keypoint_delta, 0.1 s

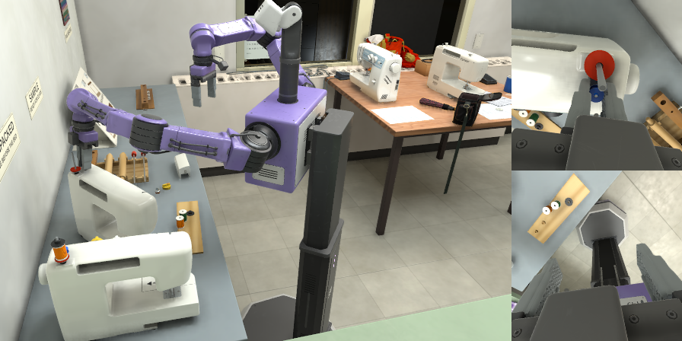R -173 528 1445, 0 100 0, 40 0 92, 94. L -557 692 1247, -11 99 -12, -74 0 67, 18. Base. Camera 973, 1 49 87, 100 -2 0

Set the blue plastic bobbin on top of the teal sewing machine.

R500500500 L500500500492500507507500493 B500500500
